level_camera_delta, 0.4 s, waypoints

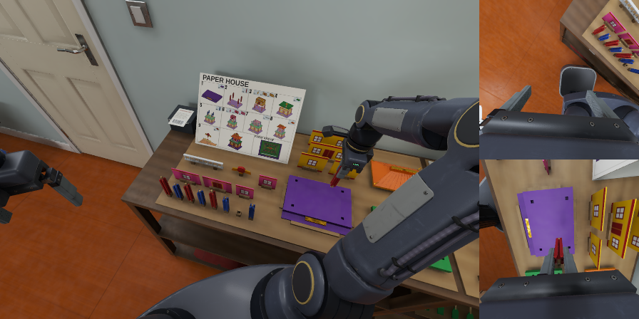R 319 551 397, 0 100 -1, 29 1 96, 15. L -367 364 182, 0 100 0, 96 0 29, 110. Base. Camera 726, 0 78 63, 100 0 0

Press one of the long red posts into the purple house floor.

R561537513500500499485 L500500500
